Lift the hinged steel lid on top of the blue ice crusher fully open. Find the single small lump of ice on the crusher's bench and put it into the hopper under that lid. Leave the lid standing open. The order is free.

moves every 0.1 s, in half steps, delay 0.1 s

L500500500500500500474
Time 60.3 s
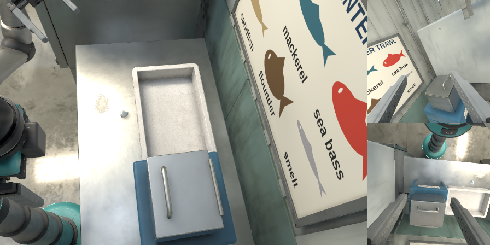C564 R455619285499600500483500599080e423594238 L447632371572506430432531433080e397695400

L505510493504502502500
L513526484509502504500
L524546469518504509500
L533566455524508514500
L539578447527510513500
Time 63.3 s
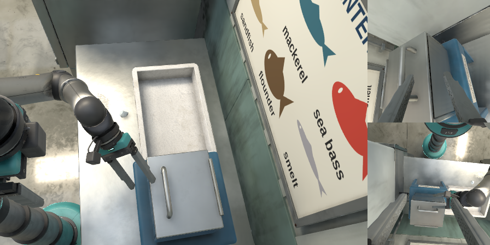C564 R455619285499600500483500599080e423594238 L496703303554565447418556485054e428704376

L525522480
L519516484503498499500
L513508488
L510490496
L511472500e517488490
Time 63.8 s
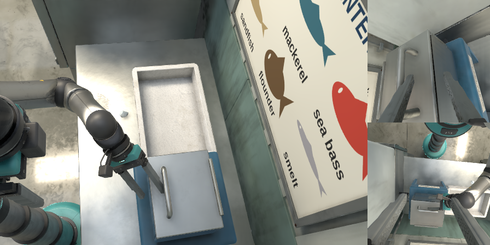C564 R455619285499600500483500599080e423594238 L502707299555566449419556485054e432705371

L518456503501500498500e527480487
L528444505502498494500
L540440508503498493500
L551442508503498493500
L559448509503498493500
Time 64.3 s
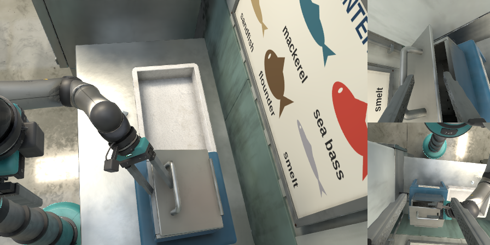C564 R454619285500600500483500599080e423594238 L510692300558565450421560486053e440697368

L565456511505498493500
L568462513505496493500
L568464513503496493500
L556456510502498494500
L545444507
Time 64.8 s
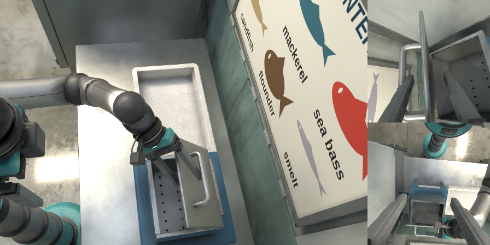C564 R455619285499600500483500599080e423594238 L525683303562563453424564487053e447688364

L534428505500498496500
L530426506500498494500
L540448508504498491500e516462476
L559460509505498483500
L567476510506498481500
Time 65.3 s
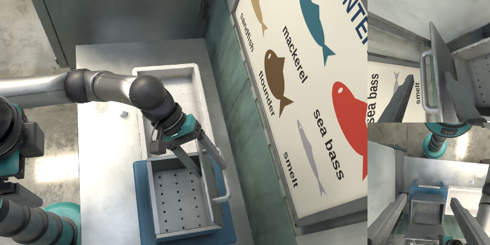C564 R455619285499600500483500599080e423594238 L538666305567559456430570487054e453673358

L563486511505498483500
L548494509503498486500
L536498506502498490500
L526500504501498492500
L518502503500500494500
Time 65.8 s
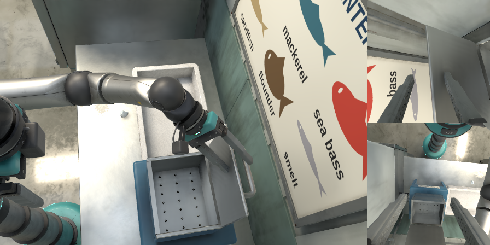C564 R455619285499600500483500599080e423594238 L550664307574553459438578489054e454670355

L510502502502500496500
hold
hold
hold
L484502508497502503516
L461504521493504506500
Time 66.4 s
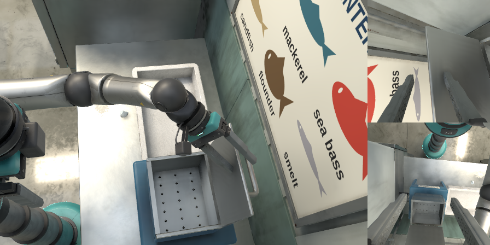C564 R455619285499600500483500599080e423594238 L551664308575552459440579489054e455670354

L438514535490504509500
L425526547487504510500
L422542552486504514500e457562562
L426556554485504515500e450564558
L434568555485502515500e446562552
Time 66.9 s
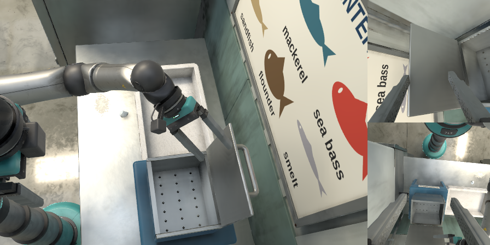C564 R455619285499600500483500599080e423594238 L535669317569553451433573484070e447681368

L442576556487500516500
L450582558487498516500
L456584555488494514500
L460586555488492514500
L463588554488492513500
